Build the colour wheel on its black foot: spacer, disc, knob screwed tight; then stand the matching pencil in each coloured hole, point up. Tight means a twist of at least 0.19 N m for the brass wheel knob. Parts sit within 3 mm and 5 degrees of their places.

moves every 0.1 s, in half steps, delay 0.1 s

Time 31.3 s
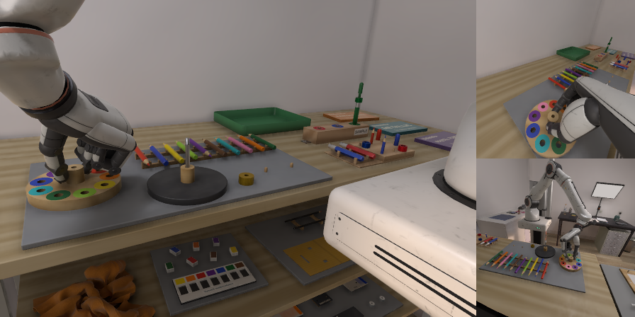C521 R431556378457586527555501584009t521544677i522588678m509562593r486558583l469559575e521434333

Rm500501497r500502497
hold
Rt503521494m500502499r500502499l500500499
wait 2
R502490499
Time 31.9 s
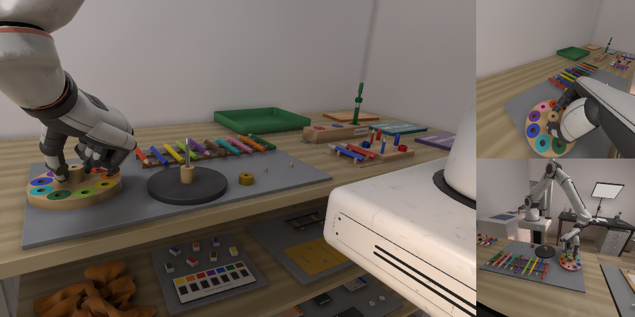C521 R431556378457586527555501584010t521544677i522588678m510564589r486561580l469559572e521434333

R504482500
R509468500
R519456503
R537444505
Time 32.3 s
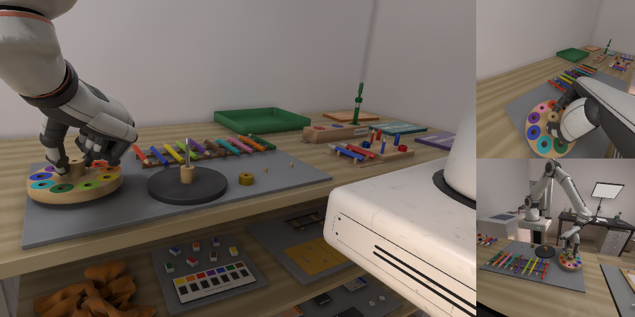C521 R432551378457586527555501584010t520545676i522588678m510564589r486561579l469559572e523432333

R557440510
R568440512
R574442514
R575446513
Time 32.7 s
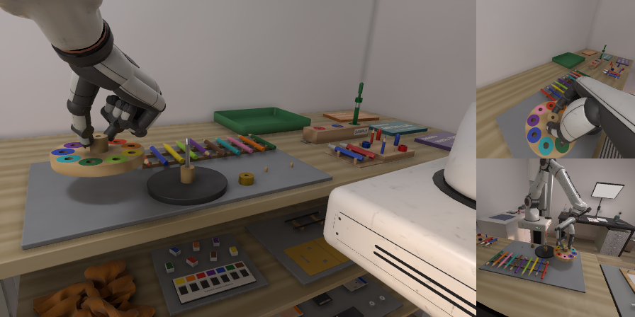C521 R444539380457586527554501584010t521545677i522588678m510564589r486561579l469559572e536422335

R578448514
R583450514501502497500
R583454516
R583464516
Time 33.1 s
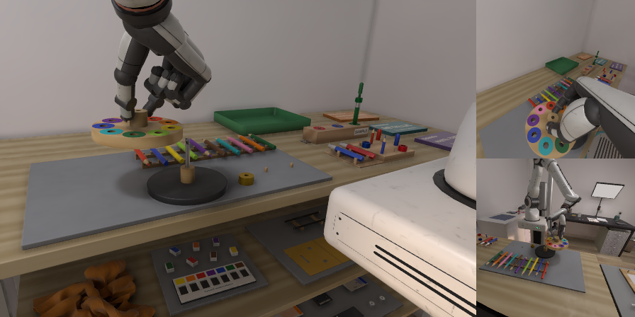C521 R462528383457586527555501584010t521545677i522588678m510564589r486561579l469559572e554412336

R581474515
R568492512
R550510509
R526520504
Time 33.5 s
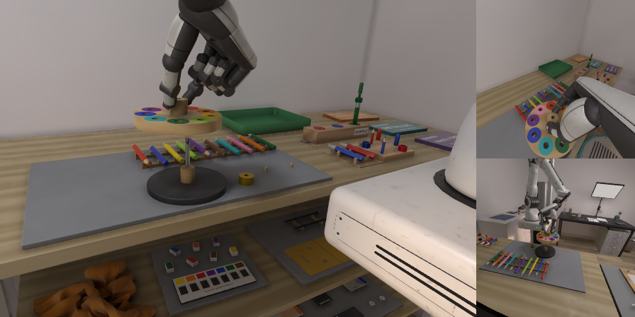C521 R477524386457586527555501584010t521545677i522588678m510564589r486561579l469559572e571408336

R510520502
R503514501
R503508501
Rt504521494i503481494
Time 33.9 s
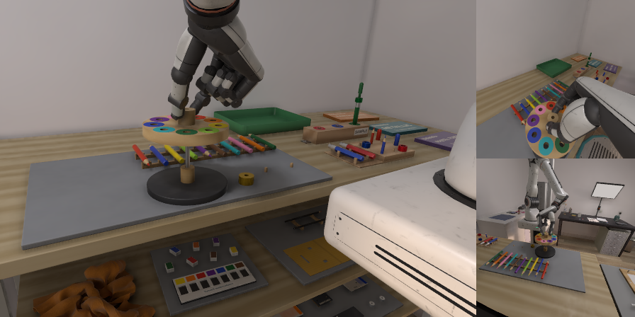C521 R479529387458586528555500583010t521545677i522588678m510564589r486561579l469559572e570408336

hold
hold
R503500501499500498500
R503504501501500497500
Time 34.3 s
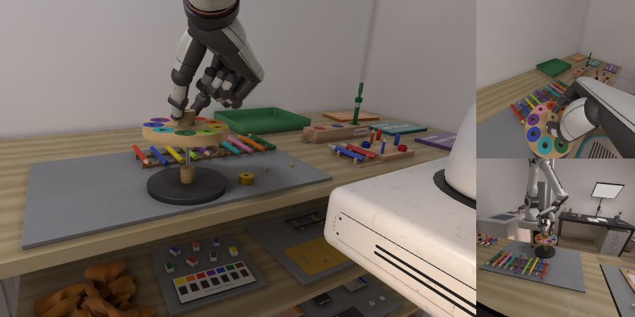C521 R479529387459587527555500583010t522545677i522588678m510564589r486561579l469559572e570408337

R503508501501500497500
R502508499
R503508501
R503508501
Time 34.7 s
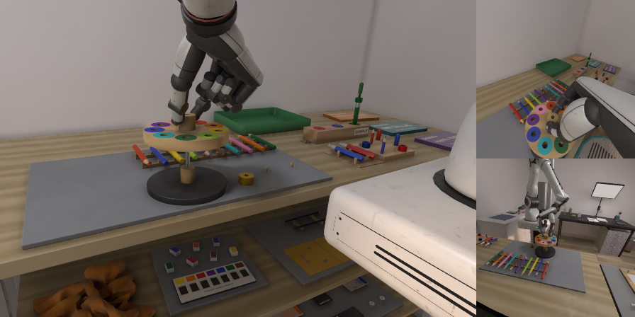C521 R479531387460587528555499583010t522545677i522588678m510564589r486561579l469559572e568409337

R503510501
R503508501
R503508501
R503508501
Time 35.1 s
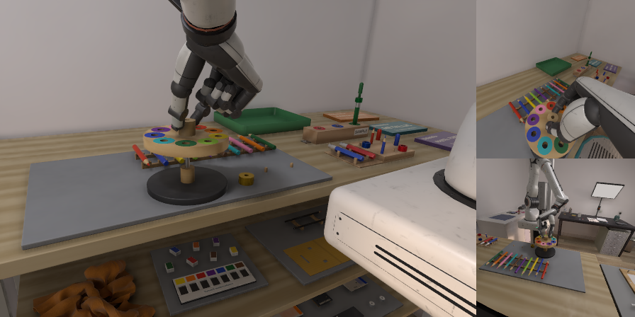C521 R479534387460587528555499583010t522545677i522588678m510564589r486561579l469559572e566409337

R504510498
R502508499
R503508501
R503508501t501520494
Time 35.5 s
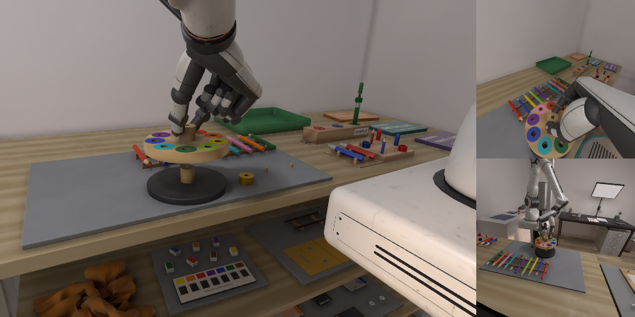C521 R479536387460587528555499583010t523545677i522588678m510564589r486561579l469559572e563410337

R503508501
R503508501
R503508501
R502508499
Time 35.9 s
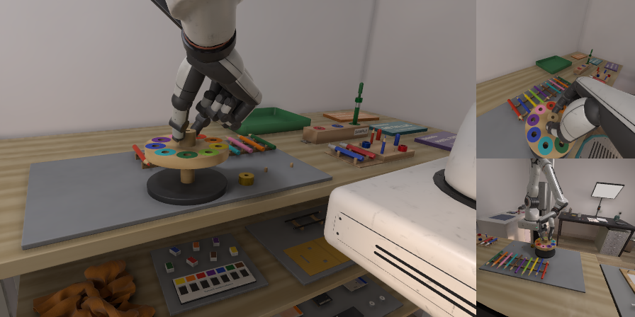C521 R479539387460587528555499583010t522545677i522588678m510564589r486561579l469559572e562410337

R502508499
R502508499
R503508501
R503508501
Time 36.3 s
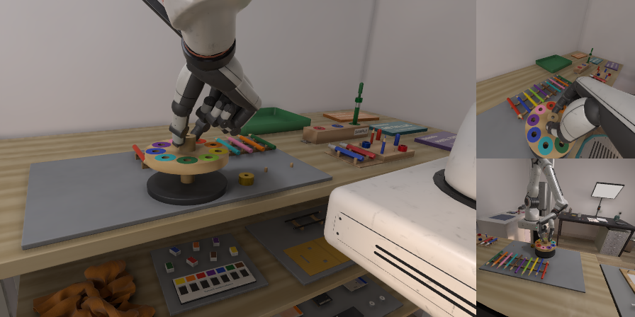C521 R479541387460587528555499583010t522545677i522588678m510564589r486561579l469559572e559411337

R503508501
R502508499
R502508499
R503508501
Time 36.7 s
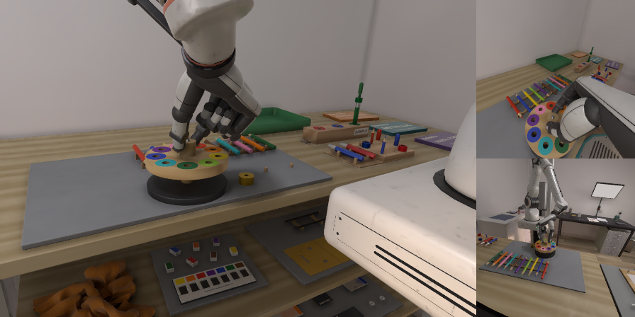C521 R479544387460587528555499583010t522545677i522588678m510564589r486561579l469559572e557411337

R503506501
hold
hold
Rt502516496i502485496
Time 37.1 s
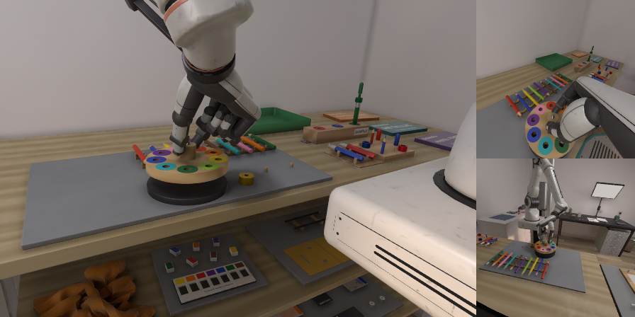C521 R479545387460587528555499583010t522545677i522588678m510564589r486561579l469559572e556412337

Rt501505499i501495499
Rt500499500i500501500
Rt500499500
Rt500498500i500501500
Rt500498500i500502500
Rt500495500i499505500m500499502r500499502l500499502
Rt500494500i499507500m500501505r500496505
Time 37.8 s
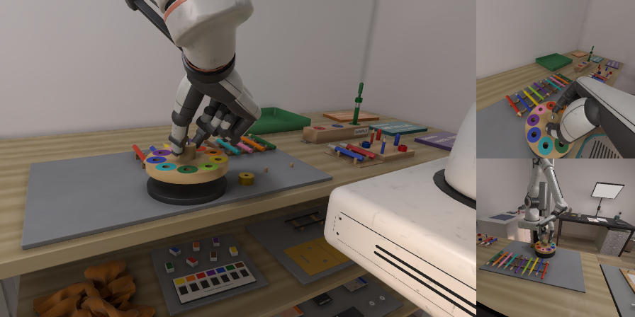C521 R479544387460587528555499583015t521541677i522591678m510564589r486561580l469559572e557412337

Rm499500507r500498508l501498507
Rm499499505r500499506l501499505
Rm500498509r500500503l502497505
Rr500500503l501498504
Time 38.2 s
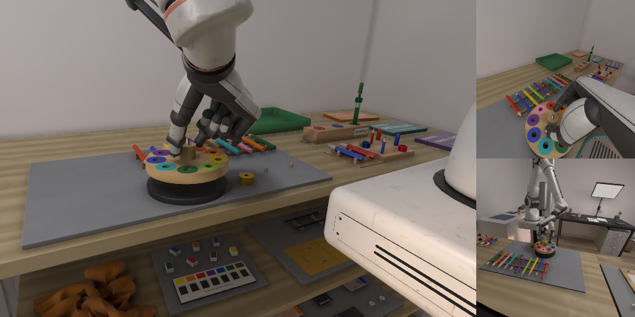C521 R479544387460587528555499583023t521536677i521598679m509563596r486558587l469557578e557412337

Rm500500507r500500503l501498504
R505494498r500500503
R511488495r500500503l500501502
R519478494499498498500r500500503
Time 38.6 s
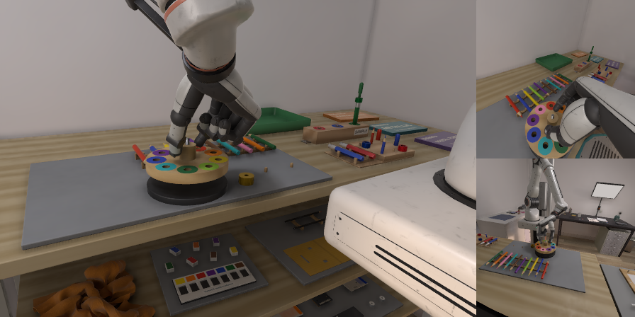C521 R480544386460587528555499583023t521536677i521598679m509562605r486557591l470554583e558411337

R529474496497494493500l500501501
R544482505493486484500
R556496517489478474500
R566514526485472465500
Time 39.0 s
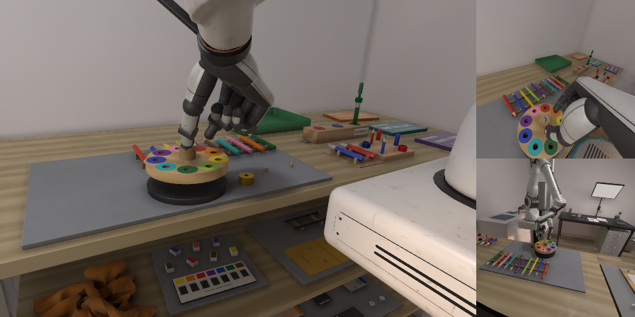C521 R486540386464590523550498587023t521536677i521598679m509562605r486557594l469555584e567409337

R569528533485468461500
R566536532485468461500
R560538526487470464500
R541532519491480475500
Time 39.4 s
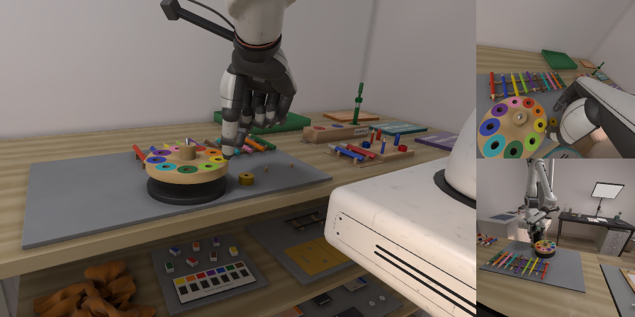C521 R501546391487599506528498596023t521536677i521598679m509562605r486557594l469555584e574408339

R525522513495488485500
R511510506
R504502500
R502500499500500500500
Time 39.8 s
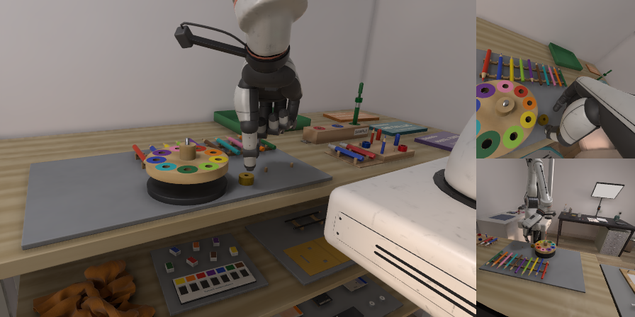C521 R508551394500600500517500599023t521536677i521598679m509562605r486558594l469555584e572408340

hold
hold
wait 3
R501500502
hold
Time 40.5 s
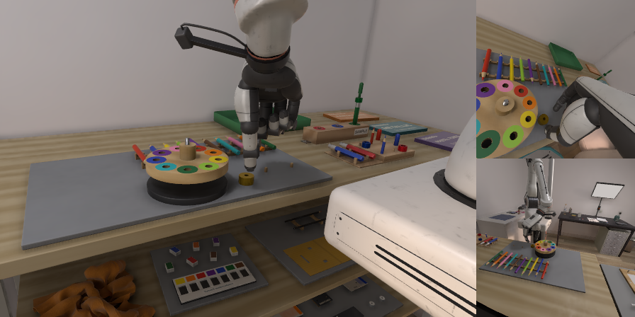C521 R508551394500600500517500599023t521536677i521598679m509562605r486558594l469555584e572408340

hold
hold
R498504501
R496510502
R493518503
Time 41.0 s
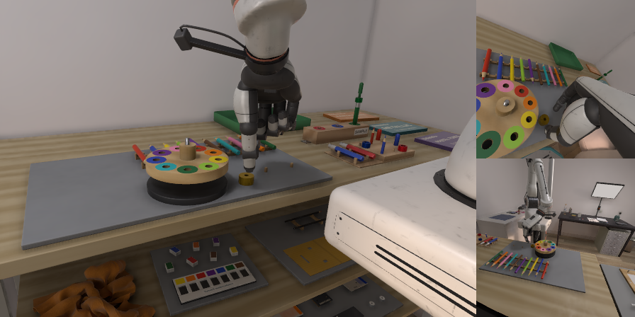C521 R507553394500600500517500599023t521536677i521598679m509562605r486558594l469555584e570408341

R491524504
R495526502503500501500
R497522503
R501516502
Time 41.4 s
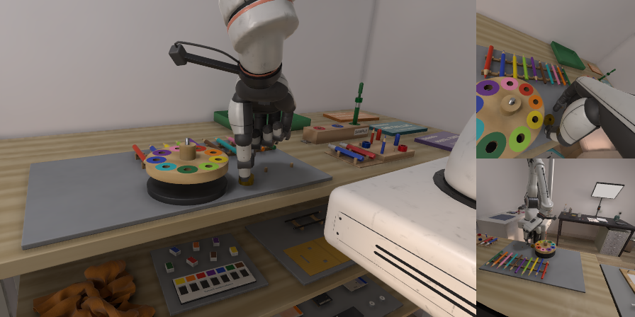C521 R506558395500600501517499599023t521536677i521598679m509562605r486558594l469555584e564410342

R501510502
R502504499
hold
hold
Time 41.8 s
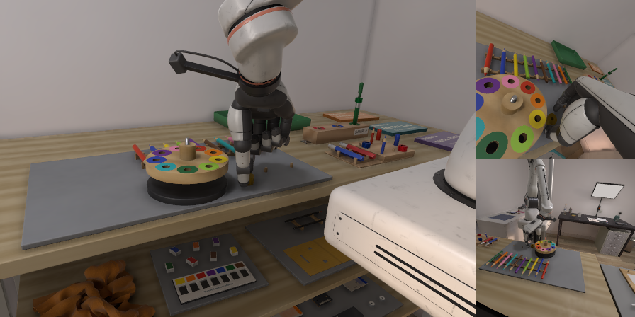C521 R506560395499600501517499599023t521536677i521598679m509562605r486558594l469555584e561410343

hold
R501502502498500501500
R501506502
R501510502
R503508501
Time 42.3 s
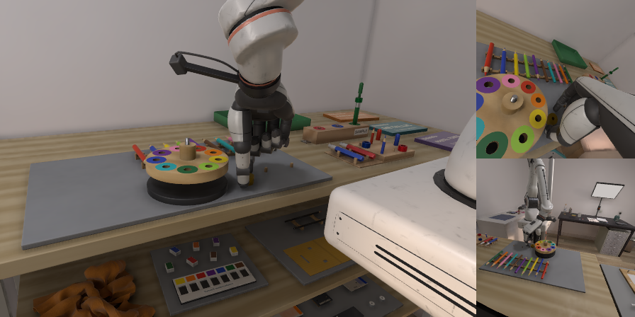C521 R506561395499600500517500599023t521536677i521598679m509562605r486558594l469555584e561411344

R503504501
R502498499i500499500
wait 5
Rt500505500i500494500
Rt500506500i500493500
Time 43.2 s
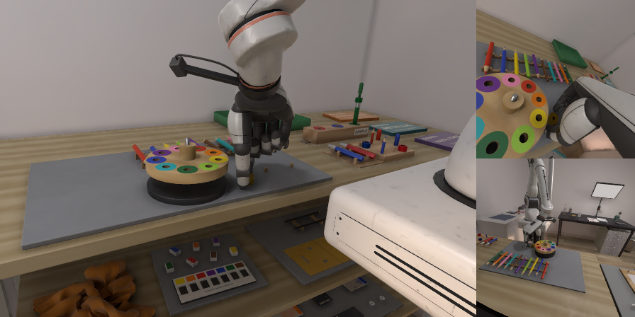C521 R506561395499600500517500599023t521536677i521598678m509562605r486557594l469555584e560411344

R502500499t500506500i500493500
Rt500505500i501492500
Rt500505500i501492500
Rt500500499i501491499
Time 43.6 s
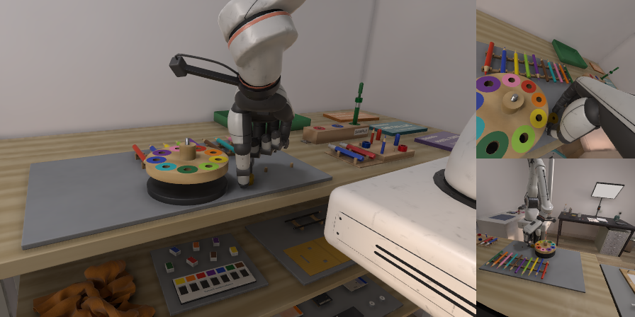C521 R506561395499600500517500599013t522542677i521591679m509562605r486557594l469555584e560411344

Rt500503499i501493498
Rt500508498i501491497m500500498r500500497l501500498
Rt501514497i501489496m500500495r500500496l501501496
Ri502489497r500500496
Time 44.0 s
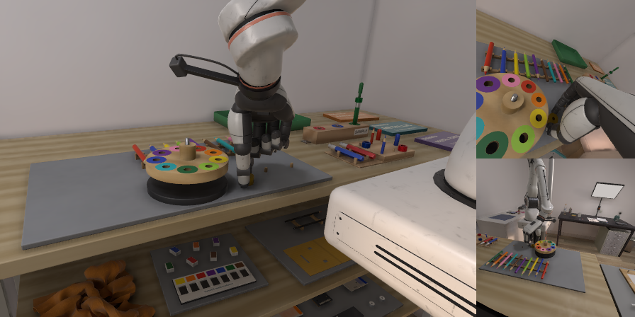C521 R506561395499600501517500599011t521543677i522587679m509562604r486558592l470556583e560411344

Rm500500495r500500496l501501496
Rt502511497m500500496r500500496l501501497
Rm500500496r500501496l501501497
Rm500500496r500501496l500501497
